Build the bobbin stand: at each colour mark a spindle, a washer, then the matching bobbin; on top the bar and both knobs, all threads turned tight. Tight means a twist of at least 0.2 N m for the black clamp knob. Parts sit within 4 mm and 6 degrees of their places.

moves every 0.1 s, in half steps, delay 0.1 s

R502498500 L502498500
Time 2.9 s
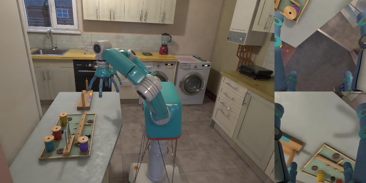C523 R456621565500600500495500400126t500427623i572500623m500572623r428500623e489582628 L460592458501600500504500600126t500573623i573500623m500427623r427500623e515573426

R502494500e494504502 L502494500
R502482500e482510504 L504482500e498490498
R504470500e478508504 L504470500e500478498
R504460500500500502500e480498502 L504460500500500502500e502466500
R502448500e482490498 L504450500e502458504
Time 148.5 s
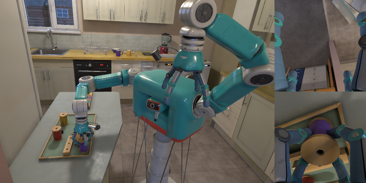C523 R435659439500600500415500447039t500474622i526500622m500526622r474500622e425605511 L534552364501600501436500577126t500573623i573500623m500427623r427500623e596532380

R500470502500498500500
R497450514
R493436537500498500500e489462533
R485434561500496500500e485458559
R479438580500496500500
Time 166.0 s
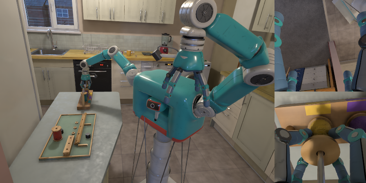C523 R393653612498600500433499426038t500474622i526500622m500526622r474500622e459571597 L534552364501600501436500577126t500573623i573500623m500427623r427500623e596532380

R502498498t500500501i499500500m500499500r501500500
R502496498t500499500i501500500m500501500r499500500
R500496500t500498500i503500500m500503500r498500500
R500496500t500497499i503500500m500503500r497500500
Rt500492500i508500500m500508500r492500500
Rt500487501i513500501m500513501r487500501
Rt500489501r488500501
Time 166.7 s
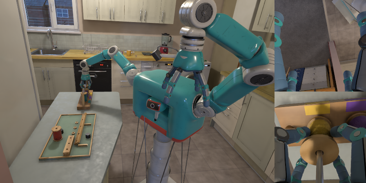C523 R393653612499600500433499425048t500469622i531500622m500531622r470500622e460571597 L534552364501600501436500577126t500573623i573500623m500427623r427500623e596532380

Rt500493500
Ri504500500m500504500r496500500
hold
R500488500t500499500
R500470500
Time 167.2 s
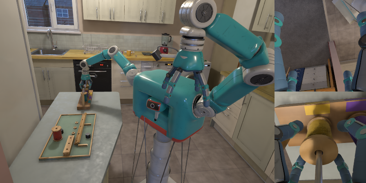C523 R393653612499600500433499425071t500458623i542500623m500542623r458500623e460571597 L534552364501600501436500577126t500573623i573500623m500427623r427500623e596532380

R502448500500496500500
R502430498500488498500
R501418490499480494500
R502408474499474492500
R506412453501468492500
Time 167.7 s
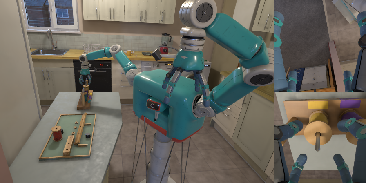C523 R394638610501600499440500420072t500457623i543500623m500542623r458500623e463568598 L534552364501600501436500577126t500573623i573500623m500427623r427500623e596532380

R508426429499466492500
R511446413499466492500
R512466405499468492500
R512484399497468492500
R511496395497466490500
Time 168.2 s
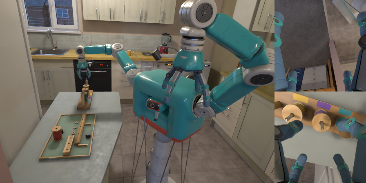C523 R397621591508600501468503405072t500457623i543500623m500542623r458500623e465566598 L534552364501600501436500577126t500573623i573500623m500427623r427500623e596532380

R511506395495466490500
R511514397495468492500
R512520399495468492500
R512524399493466491500
R512528399493466491500
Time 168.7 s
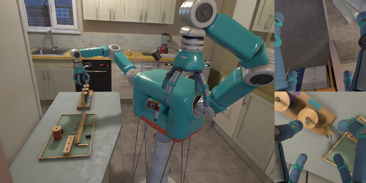C523 R401623562515599502499502400072t500457623i543500623m500542623r458500623e457569595 L534552364501600501436500577126t500573623i573500623m500427623r427500623e596532380

R512532399493468491500
R512534401493468491500
R512536405493468491500
R512538405491468493500e446528452
R510540405491468493500e447530448
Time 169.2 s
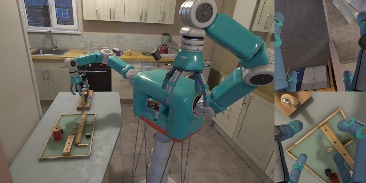C523 R405632535524597503531496405072t500457623i543500623m500542623r458500623e442577585 L534552364501600501436500577126t500573623i573500623m500427623r427500623e596532380

R510542407491468491500e449534444
R512548407491468491500e451538438
R510548407489468491500
R511550411489470491500
R511552417489470493500
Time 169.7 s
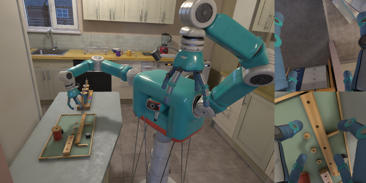C523 R408645508531595504558485420072t500457623i543500623m500542623r458500623e429587568 L534552364501600501436500577126t500573623i573500623m500427623r427500623e596533380

R510552425489472493500
R507546439491478493500
R505538461494484495500
R504524482496490498500
hold
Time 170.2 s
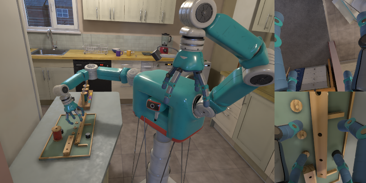C523 R411658490537593505573474437072t500457623i543500623m500542623r458500623e423598552 L534552364501600501436500577126t500573623i573500623m500427623r427500623e596533380

hold
R500496502500500500500
hold
hold
hold
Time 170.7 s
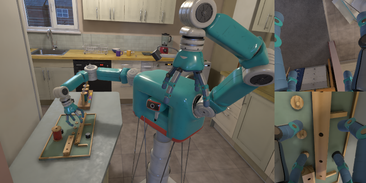C523 R411660489537593505574474438072t500457623i543500623m500542623r458500623e422599552 L534552364501600501436500577126t500573623i573500623m500427623r427500623e596533380

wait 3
R508510497t500501500i498500500m500498500r502500500
R513524493500498500500t500507499i489500498m500489498r511500498
R515532493t500503500i497500500m500497500r503500500
R514532499t500507499i491500499m500491499r509500499
R512526501t500501501i501500501m500501501r499500501
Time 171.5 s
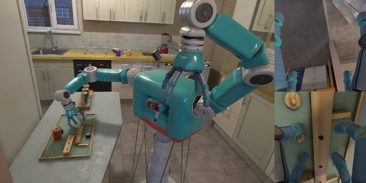C523 R413665488537593505575474439062t500462623i537500622m500537622r463500623e422601551 L534552364501600501436500577126t500573623i573500623m500427623r427500623e596533380

R510518501
R506508501
Rt500499500
hold
Rr499500500
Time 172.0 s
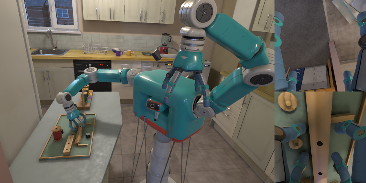C523 R415669488537593505575474439061t500463623i537500623m500537623r463500623e422603551 L534552364501600501436500577126t500573623i573500623m500427623r427500623e596533380

Rt500504500i496500500m500496500r504500500
Rt500512500i488500500m500488500r512500500
Ri488500500m500488500r512500500
Rt500511500i488500500m500488500r511500500
Rt500505497i491500496m500490496r509500496
Rt500513493i479500490m500479490r520500490
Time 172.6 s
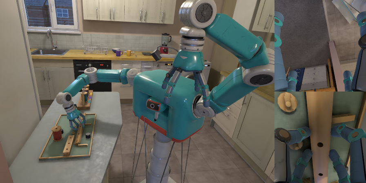C523 R415669488537593505575474439044t500472624i528500624m500529624r472500624e423603551 L534552364501600501436500577126t500573623i573500623m500427623r427500623e596533380

Rt500520489i471500483m500470483r528500484
Rt500516492i473500485m500472485
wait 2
R500496502
R500494502
R502488500500500502500
R504484500499500508500e501482506
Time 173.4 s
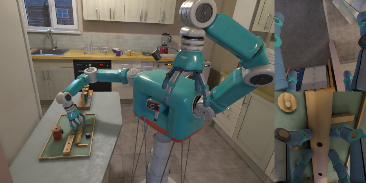C523 R415669488537593505575474439038t500475621i526500622m500527623r474500622e423603551 L534552364501600501436500577126t500573623i573500623m500427623r427500623e596533380

R510484501498500518500
R514486503496502528500
R518488502495502535500
R518488502493500537500
R518490502495500537500
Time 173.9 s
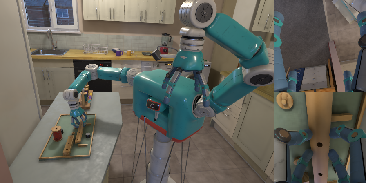C523 R417666488518598502578487439038t500475621i526500622m500527623r474500622e424597557 L534552364501600501436500577126t500573623i573500623m500427623r427500623e596532380

R518494502495502537500
R518496502495502535500
R514496501496502528500
R508496501497500516500
R504498500
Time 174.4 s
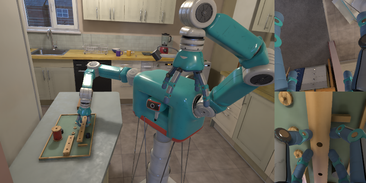C523 R421665489485599497578510438038t500475621i526500622m500527623r474500622e425595561 L534552364501600501436500577126t500573623i573500623m500427623r427500623e596532380

R502498500500500500500
hold
R500494502
R500478502
R500458502
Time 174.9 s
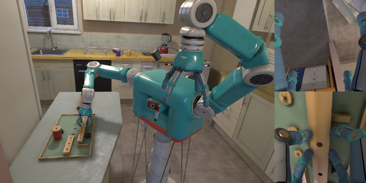C523 R421665489483598496578511438038t500475621i526500622m500527623r474500622e425595561 L534552364501600501436500577126t500573623i573500623m500427623r427500623e596532380

R500434504
R497416512
R494406527
R490406543
R485412559502500500500
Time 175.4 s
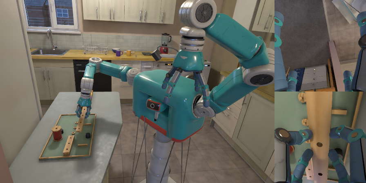C523 R420647492483598496578511438038t500475621i526500622m500527623r474500622e428586566 L534552364501600501436500577126t500573623i573500623m500427623r427500623e596532380

R482424572
R479438582
R478448592
R476460596
R474468599
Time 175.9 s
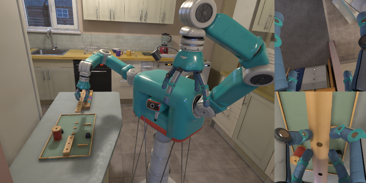C523 R414628512484599496578511438038t500475621i526500622m500527623r474500622e442575584 L534552364501600501436500577126t500573623i573500623m500427623r427500623e596532380

R474476601502498500500
R475482603
R473488603e561486533
R473494605e555492528
R475496603
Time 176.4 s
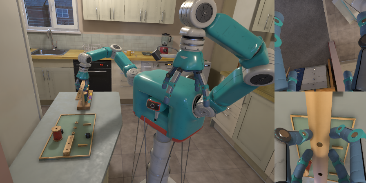C523 R406623539484599496578510439038t500475621i526500622m500527623r474500622e461568597 L534552364501600501436500577126t500573623i573500623m500427623r427500623e596532380

R475500603502500500500
R474504601
R475506603
R475508603
R474510601502500500500
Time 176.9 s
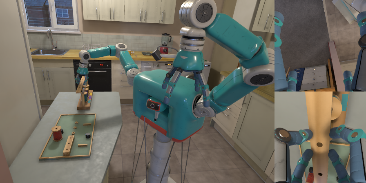C523 R398624567484599496578510439038t500475621i526500622m500527623r474500622e472566601 L534552364501600501436500577126t500573623i573500623m500427623r427500623e596532380

R476512596
R477514588
R482512568500500500500
R488508547
R494502525
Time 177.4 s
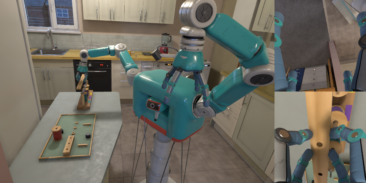C523 R391628592484599496578510439038t500475621i526500622m500527623r474500622e471567601 L534552364501600501436500577126t500573623i573500623m500427623r427500623e596532380

hold
R502496500
hold
R504498500
R514502497
R526506494
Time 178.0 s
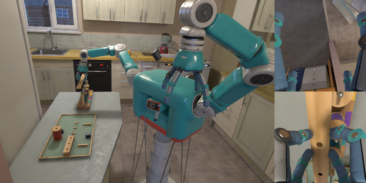C523 R390629595484599497578511439038t500475621i526500622m500527623r474500622e471567601 L534552364501600501436500577126t500573623i573500623m500427623r427500623e596532380

R531508491498500500500
R529510491e525502510
R518510494
R508510497
R502510500
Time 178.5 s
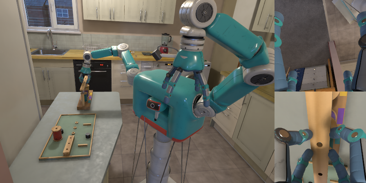C523 R397632593484599496578510439038t500475621i526500622m500527623r474500622e476567603 L534552364501600501436500577126t500573623i573500623m500427623r427500623e596532380

R502510502
R502506502
hold
hold
R500508500
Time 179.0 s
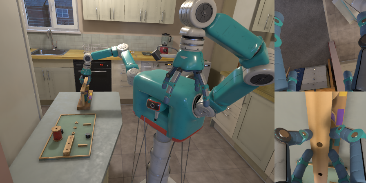C523 R397635593484599496578510439038t500475621i526500622m500527623r474500622e476567603 L534552364501600501436500577126t500573623i573500623m500427623r427500623e596532380

R500518500
R502520500
R502518500
R502510500
hold
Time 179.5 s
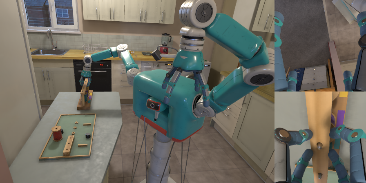C523 R397639593484599496578510439038t500475621i526500622m500527623r474500622e475567603 L534552364501600501436500577126t500573623i573500623m500427623r427500623e596532380

hold
Rm500473485
R500498500t500510496i481500491m500480491r519500491
Rt500499500i496500498m500495498r504500498
Rt500491501i507500500m500506500r493500500
Rt500489502i509500501m500508501r491500501
Rt500489502i510500501m500509501r490500501
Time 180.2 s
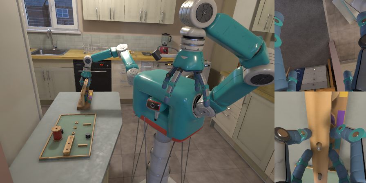C523 R397640593484599496578510439045t500471622i529500622m500529622r472500622e475567603 L534552364501600501436500577126t500573623i573500623m500427623r427500623e596532380

Rt500495501i505500501m500505500r494500501
Rt500499500i501500500m500501500r498500500
R502486502t500505500i496500500m500496500r504500500 L502500500500498500500t500492500i491500500m500509500r509500500
R500470502r505500500 L502506500500496500500t500488500i488500500m500512500r512500500
R495456488t500501500i499500500m500499500r501500500 L502514500500490500500t500489500i489500500m500511500r511500500
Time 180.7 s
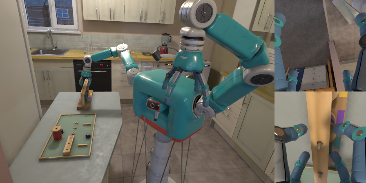C523 R397638593484599496578510439054t500466623i534500623m500533623r466500623e475567603 L534552364501600501435500576122t500568624i567500624m500433624r433500624e596532380

R487448467500500498500t500506498i490500497m500490497r510500497 L502526498500484500500t500491499i490500499m500510499r510500499
R479458442t500501500i499500500m500499500r501500500 L500538496500476500500t500494500i489500500m500511500r511500500
R473478420500500496500t500508498i489500497m500489497r511500497 L499548494500470500500t500495500i489500500m500511500r511500500
R472496406t500499501i503500501m500503501r497500501 L501556494500464500500t500495500i488500500m500512500r512500500
R473508400502500496500 L501558494500462500500t500494500i488500500m500512500r512500500
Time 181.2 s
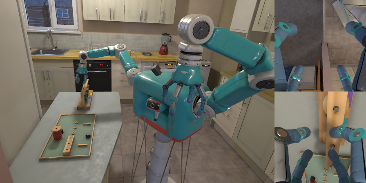C523 R392629578487599496579508439039t500473622i526500621m500526622r474500621e470567601 L535563363501600501421500561093t500555623i551500623m500449623r449500623e600535378

R477516400502500496500 L503558494498462500500t500492500i488500500m500512500r512500500e518526480
R480520401500500496500 L501558494498464502500t500491500i488500500m500512500r512500500e518526480
R482522401500500496500 L502558496500464502500t500491500i489500500m500511500r511500500
R484522401 L504560496500462500500t500491500i495500500m500505500r505500500
R486526403500500498500 L504560496500462500500t500488500i495500500m500505500r505500500e510526481
